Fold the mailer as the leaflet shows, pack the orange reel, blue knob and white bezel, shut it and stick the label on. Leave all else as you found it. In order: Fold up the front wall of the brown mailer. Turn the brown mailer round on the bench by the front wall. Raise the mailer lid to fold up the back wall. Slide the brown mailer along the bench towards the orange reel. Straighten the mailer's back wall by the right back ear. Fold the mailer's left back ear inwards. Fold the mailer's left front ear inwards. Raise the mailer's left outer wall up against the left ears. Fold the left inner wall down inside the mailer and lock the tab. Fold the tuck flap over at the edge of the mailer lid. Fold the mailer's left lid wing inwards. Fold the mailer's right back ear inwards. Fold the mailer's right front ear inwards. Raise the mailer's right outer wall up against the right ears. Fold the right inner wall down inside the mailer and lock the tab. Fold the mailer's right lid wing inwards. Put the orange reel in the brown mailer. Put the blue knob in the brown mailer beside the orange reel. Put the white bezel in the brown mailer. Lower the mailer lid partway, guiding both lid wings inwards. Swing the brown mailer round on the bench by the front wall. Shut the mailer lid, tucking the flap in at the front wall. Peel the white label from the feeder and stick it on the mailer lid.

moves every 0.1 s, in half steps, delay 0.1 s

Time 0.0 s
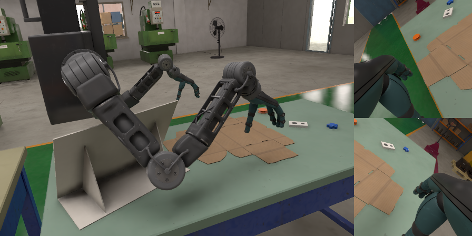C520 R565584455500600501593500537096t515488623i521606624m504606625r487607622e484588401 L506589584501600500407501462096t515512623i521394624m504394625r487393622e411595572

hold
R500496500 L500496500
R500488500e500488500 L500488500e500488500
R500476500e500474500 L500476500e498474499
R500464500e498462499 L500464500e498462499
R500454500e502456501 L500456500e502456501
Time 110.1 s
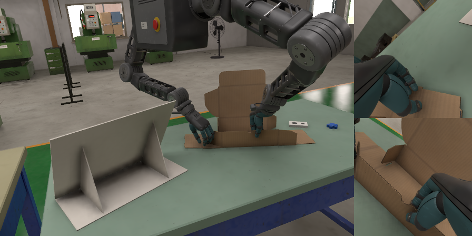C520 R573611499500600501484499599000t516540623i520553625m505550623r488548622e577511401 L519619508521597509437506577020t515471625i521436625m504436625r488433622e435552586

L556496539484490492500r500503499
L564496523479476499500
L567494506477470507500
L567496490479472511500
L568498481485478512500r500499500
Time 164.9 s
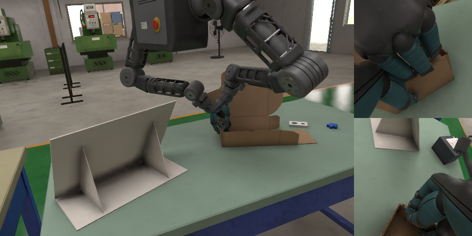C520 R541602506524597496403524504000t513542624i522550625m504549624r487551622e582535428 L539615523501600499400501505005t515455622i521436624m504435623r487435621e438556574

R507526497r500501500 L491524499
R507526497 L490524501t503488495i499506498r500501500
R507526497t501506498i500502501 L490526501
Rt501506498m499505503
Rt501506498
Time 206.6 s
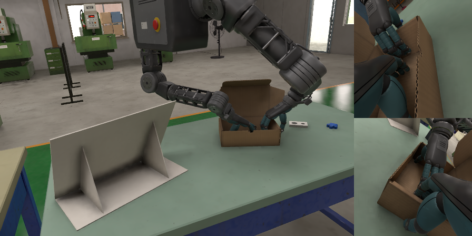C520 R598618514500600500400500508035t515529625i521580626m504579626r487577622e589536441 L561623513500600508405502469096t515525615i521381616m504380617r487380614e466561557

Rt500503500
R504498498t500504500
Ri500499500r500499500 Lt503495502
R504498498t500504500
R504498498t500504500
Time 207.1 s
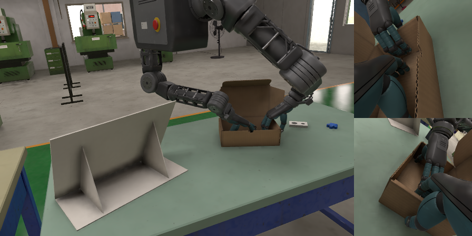C520 R598618514500600500400500508031t515534625i521580626m504580626r487578622e589536442 L561623513500600508405502469096t515525615i521381616m504380617r487380614e466561557

R504498498t500504500
Rt500504500 Lm504516506
Rt500504500
Rt500504499
Rt501512495i500491499m500494498r500497499
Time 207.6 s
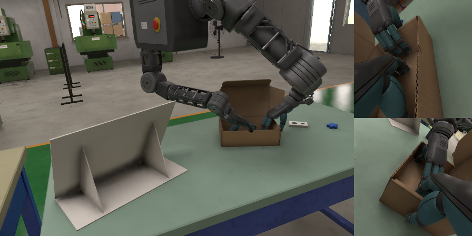C520 R599618514500600500400500508025t515540625i521580626m504580626r487578622e589536442 L561623513500600508405503469096t515525615i521381616m504380617r487380614e466561557

Rt503524488i500483497m500490497r501495499 Lm504517507
Rt504532482i499478495m500487496r501493498
Rt504531483
Rt504530484 Lm504517506
hold
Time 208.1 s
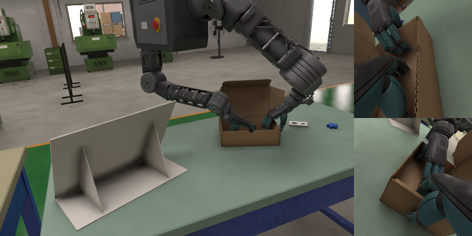C520 R599618514500600500400500507020t515543624i521577625m504578625r488577621e589536442 L561623513500600508405503469096t515525615i521381616m504380617r487380614e466561557

Ri500480496
R501496498
R503494499
Lt503496503
hold
hold
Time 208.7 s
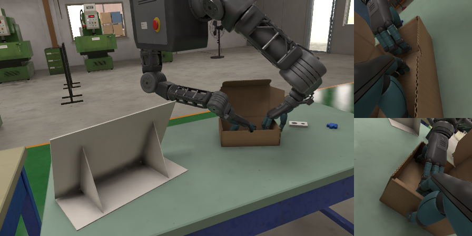C520 R599618514500600500400500507020t515543624i521577625m504578625r488577621e589536442 L561623513500600508405503469096t515526615i521381616m504380617r487380614e466561557

hold
hold
Lt502495502
hold
Lt503495502
hold
Lm505517505
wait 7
Lt502495502
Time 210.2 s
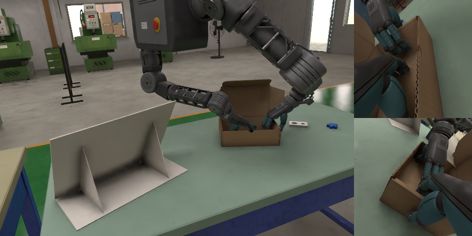C520 R599618514500600500400500507020t515543624i521577625m504578625r488577621e589536442 L562623513500600508405502469096t515525615i521381616m504380617r487380614e466561557

Lm504517506
hold
hold
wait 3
Lt503495503
Lm505517507
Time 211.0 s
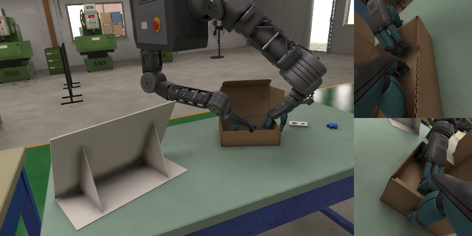C520 R599618514500600500400500507018t515544623i521576625m504576625r488576621e589536442 L562623513500600508405502469096t515525615i521381616m504380617r487380614e466561557

hold
Ri499481495m501489497r500495499
hold
hold
hold
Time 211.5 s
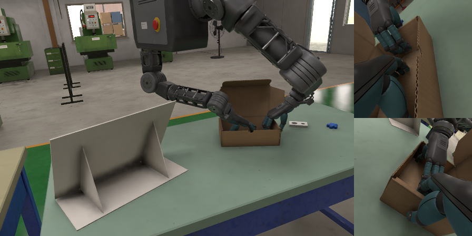C520 R599618514500600500400500507016t516544623i521574625m504575625r488574621e589536442 L562623513500600508405503469096t515526615i521381616m504380617r487380614e466561557

hold
Rt503529484m500492498r500496500
hold
Lm505517506
Ri500484496r500496499
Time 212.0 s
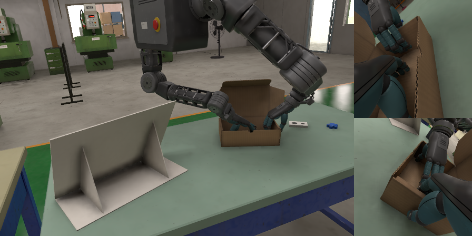C520 R600618514500600500400500508011t515546623i521572624m504572625r488572621e589536442 L562623513500600508405503469096t515526615i521381616m504381617r487380614e466561557

Rm500493498r500495499
Rt503528485
Rt503528485i499486496m500495499
Rr500497500
R493492500t503528485m500496499
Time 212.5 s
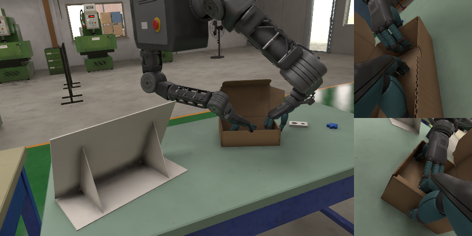C520 R600618514501600500400501508004t515549622i521567624m504568624r487568621e589536442 L562623513500600508405503469096t515526615i521381616m504381617r487380614e466561557

R494488501 Lm505516505
R497484501t503529485m500495499r500496499
R497480501i499486496
R497480501m500494498
R499482502t504531483i499484495m500492497r501496499
R499484502
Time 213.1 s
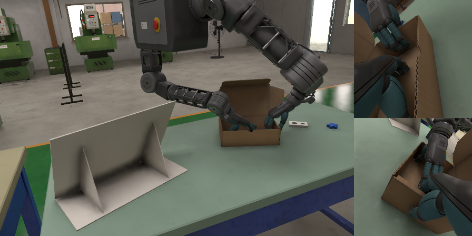C520 R600617514501600499400501508004t515549623i521568625m504569625r487568621e589536442 L562623513501600508405503469096t515526615i521381616m504381616r487380614e466561557

Lm505516507
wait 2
Lm505517507
R496494502 Lt504495502
R493502503
R493508503
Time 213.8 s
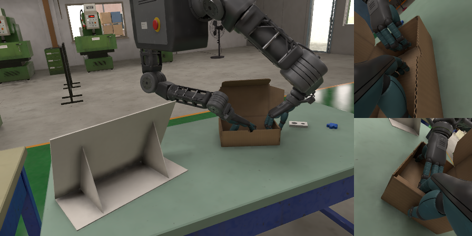C520 R601617514501600499400501508004t515550624i521568625m504569625r488568621e590536442 L561623513501600508405503469096t515526615i521381616m504380617r487380614e466561557

R492510502
R492516502
R492520502 Lt504495503
R492526502
R493530500
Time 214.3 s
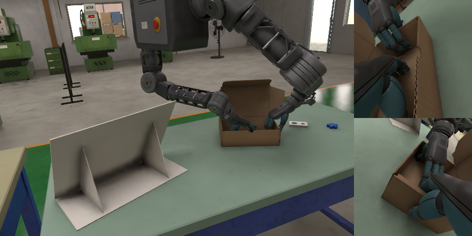C520 R601618514500600500400500507003t516550623i521568625m504568624r488568621e589536443 L562623513500600508405503469096t514526615i521381616m504381617r487380614e466561557

hold
hold
R486516501t502523489i500487497m500494499r500497499
R483504501t501508497i500496499m500498500r500499500 Lm506515506
R478498501t500499500i500501500m500501500r500501500 Lt505495502
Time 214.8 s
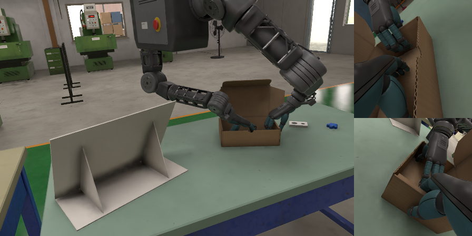C520 R601618514499600500400499507004t516550624i521569625m504569624r488569621e589536443 L562623513500600508405503469096t514526615i521381616m503381617r487380614e466561557

R478490501t500498499i499504500m500504500r500504500
R481484500t499496498i500506500m500506500r500506500 Lt505495503
R488482497t498479497i500513501m500513501r500512500
R493488496t499480496i500509501m500508501r500507500
R496496495t499479497i500502500m500502500r500501500 Lm505515506
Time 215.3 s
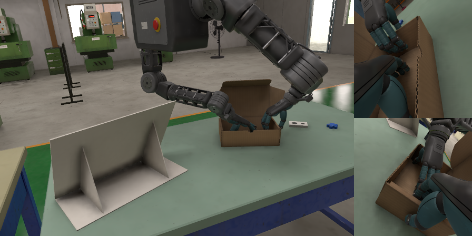C520 R598615515500600500400500508024t516537624i521576625m504576625r488576621e589536441 L562623513500600508405503469096t516526615i521381616m504381617r487380614e466561557

Rt499492501i500495500m500495500r500494500 Lt504494502
R498502496t500499502i500492500m500493500 Lt503494502
hold
Rt500502501i500497500m500497500
R498504496
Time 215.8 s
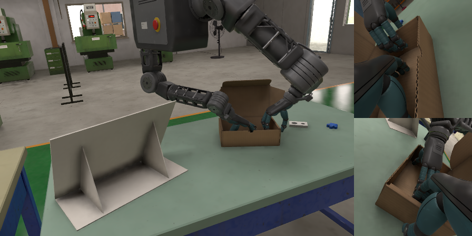C520 R598614514500600500400500508038t515520624i521573625m504574625r488574621e589535440 L561623513500600508405503469096t516525615i521381616m505380617r487380614e466561557

R496506495 Lm504515506
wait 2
Lt503495503
hold
R499494497
R498472496
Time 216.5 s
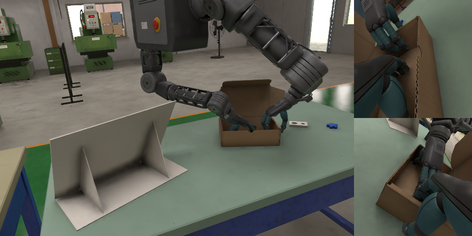C520 R598615514500600500400500508037t515521624i521573625m504573625r488574621e589536440 L562623513500600508405503469096t515526615i521381616m504381617r487380614e466561557

R497446498
R494428499
R492430498e515474479
R494458499
R497488498
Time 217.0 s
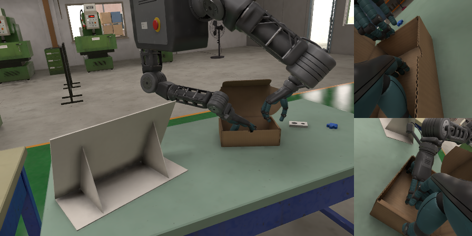C520 R597600514500600500400500508037t515521624i521573625m504573625r488574621e591531436 L562623513500600508405503469096t515526615i521381616m504381617r487380614e466561557

hold
hold
Rt500504500i500495500m500495500r500496500
hold
Rt500504500i500495500m500495500r500496500
R497500498t500504500i500495500m500495500r500496500 Lm504514505
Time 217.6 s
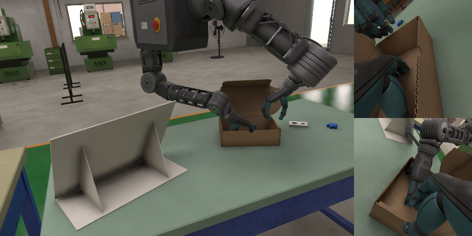C520 R597600514500600500400500508031t515524624i521569625m504569625r488571621e592530435 L562623513500600508405503469096t515526615i521381616m504381617r487380614e466561557

Rt500504500i500495500m500495500r500496500
Rt500504500i500495500m500495500r500496500
Rt500504500i500494500m500495500r500496500
Rt500504500i500494500m500495500r500496500
Rt500504500i500494500m500495500r500496500
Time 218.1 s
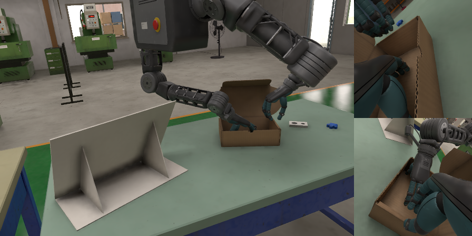C520 R597599514500600500400500508018t515529624i521561626m504562625r488565621e592530435 L562623513500600508405502469096t515526615i521381616m504381617r487380614e466561557

Rt500505500i500494500m500495500r500496500
Rt500505500i500494500m500495500r500496500
Rt500505500i500494500m500495500r500496500 Lm504514506
Rt500505500m500495500r500496500 Lt503494502
Rt500505500r500496500
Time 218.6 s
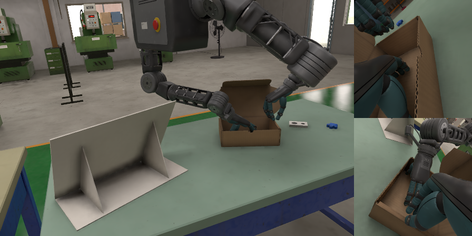C520 R597599514500600500400500508002t515536625i521552626m504554625r488558621e592530435 L562623513500600508405502469096t515526615i521381616m504381617r487380614e466561557

R498502499t500505500r500496500
Rt500503499i500498499r500495500
Rt501511496i499493497m500497498
R499502497
R499504497t500504499i500497499m500499500
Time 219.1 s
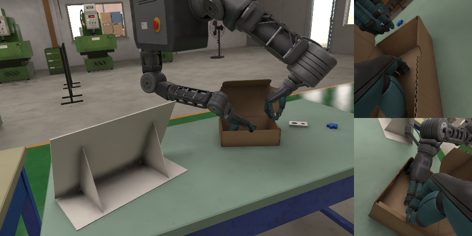C520 R597600514500600500400500508000t515541624i521551626m504550625r488552621e592530435 L561623513500600508405503469096t515525615i521381616m504380617r487380614e466561557

R499506497
R498506499 Lt503496503
R497504498 Lm503515506
R497504498
R498506496 Lm504515506
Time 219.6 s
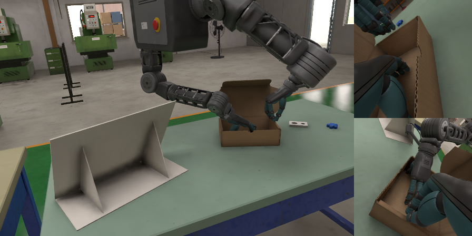C520 R597601514500600500400500508000t515541624i521551626m504550625r488551621e592531436 L562623513500600508405502469096t515526615i521381616m504380617r487380614e466561557

R498506499 Lm504515506
R498508499
R498512499
R499518497
R504522498 Lt504494502
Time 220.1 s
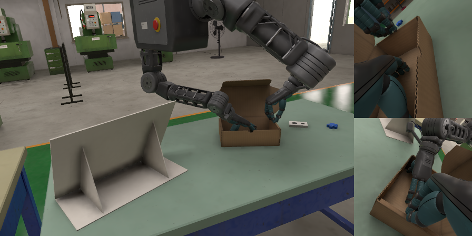C520 R597602514500600500400500508000t515541624i521551626m504550625r488551621e591531436 L562623513500600508405502469096t515526615i521381616m504381617r487380614e466561557

R508526495t501506498i499492498m500497499r500496500
R508534495
R509540494498502499500 Lm505515506
R510546495 Lt504495503
hold
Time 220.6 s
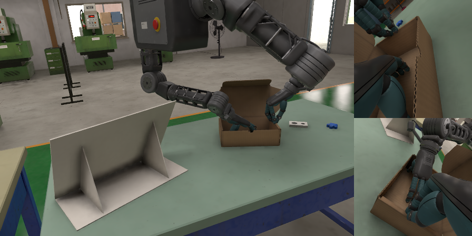C520 R598603514499600501400499507000t515543623i521552626m504553626r488547621e591532437 L562623513500600508405503469096t515525615i521381616m503380617r487380614e466561557

R497500501500500500500 L497500501500500500500
hold
hold
Rt502508497 Lm502506502
Rt502509497i499493498 Lm501504501
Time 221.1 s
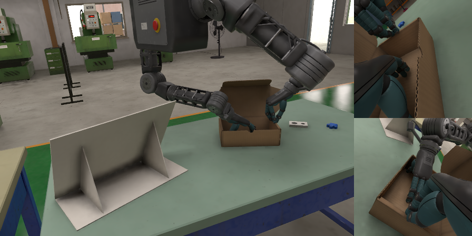C520 R597603515498600501400498507000t514541624i521549625m504549625r488547621e591532437 L562622513502600509405504469096t516525616i521381616m507388621r487380614e465561557

Ri499493497 L497510498m501503501
R503502499499502497500t502504498i500498499m500502499r499504501 L492524498496502510500t500497501m500501500
R500500500498502496500t501492500i500511502m500508501r499514501 L484542499495504516500m500500499
R500484500498502496500t501481501i501520501m500517501r499526502 L481546500497504517500t500499501m500500501
R500466500498502499500t500480501i500518500m500519500r500518500 L482544503498502515500m502500502
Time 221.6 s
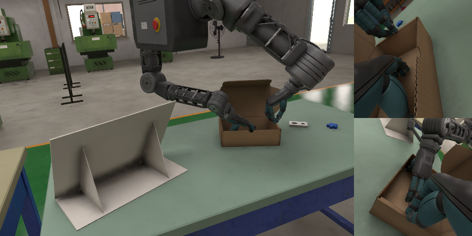C520 R598603515500600501400500508000t515541623i521552626m504552625r487552622e591532437 L561623513500600507405502470096t516523617i521381616m504385617r487380614e466561557

R518454497496522507500i500515499m500514499r501508499 Lm502500504
R542452497492548514500i499506499r501504498 Lt501500500m503499504
R559460499487564518500m500503500 Lt500501499
R562472503486566519500r500503500 Lm503498504
R560478509485566521500 Lt500501499m503497504
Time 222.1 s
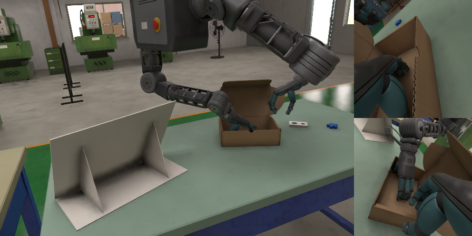C520 R604593514494600496405495531036t515521624i521572626m504572625r488571621e593529434 L561623512499600507405501470096t515523617i521381616m503385616r487380614e466561556

R559482511484564523500 Lt501502499m503496505
R559484515484564523500 Lm503495505
R558486524484564523500 Lt502503499m504495504
R556488532483562525500e513496529 L484544507t502504498m504495503
R553490540482562529500e513496532 Lt502505498m504494503
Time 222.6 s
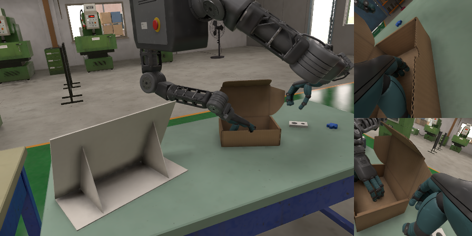C520 R620587518467594493446487584037t515521624i521572625m504572625r488573622e594529438 L561623512500600507405502469096t514522617i521381616m503384618r487380614e465561556

R541494544481560531500 Lt502506497m504493502
R523498547480558532500
R487498551476552532500 Lt503506497m504491501
R452502548472546530500 Lt503507497m504493501
R450504532479530520500 Lm503498502
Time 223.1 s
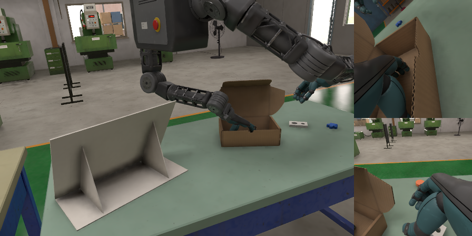C520 R627585530439580501499498600037t515521624i521572625m504572625r488573622e596529445 L561623512500600507405502470096t514524616i521381616m504377617r487380614e465561556

hold
Lm502507503
Lt503505497m501510504
Li501501501m501511504
Lt502505497i501500500m500512504
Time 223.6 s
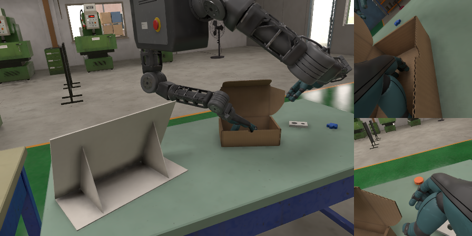C520 R621585535433574502512508599037t515521624i521572625m504572625r488573622e595530443 L562623512499600506405501470096t515525616i520381616m506370615r487380614e466561557

R496502500 Lt501500499i501502501m499512503
Lt500496502i501504502m499512503
R493502500 Lt501492504i501506503m499513504
hold
Lt501493503
